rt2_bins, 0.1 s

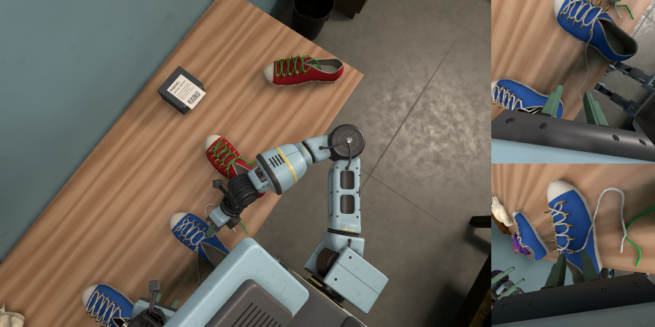R 414 -120 105, 3 68 -73, -23 -71 -67, 27. L 395 108 190, 5 -13 -99, -95 -32 0, 40. Base. Camera 350 -181 1175, 10 -16 -98, -80 -60 1

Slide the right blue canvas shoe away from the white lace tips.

0 128 131 125 128 128 128 192 128 128 128 128 128 128 161 128 128 128
